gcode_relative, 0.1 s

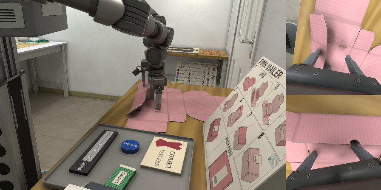R 525 6 15, 1 0 -100, -13 99 0, 110. L 528 147 50, 6 -1 -100, 99 -13 6, 81. Base. Camera 430 -897 383, 4 94 -35, 100 -4 3

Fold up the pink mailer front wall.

T1 G91 G1 X0.0 Y0.0 Z0.0 A0.0 B0.0 C0.0 S110.0
T2 G91 G1 X-9.0 Y1.1 Z14.6 A0.0 B0.0 C0.0 S80.0
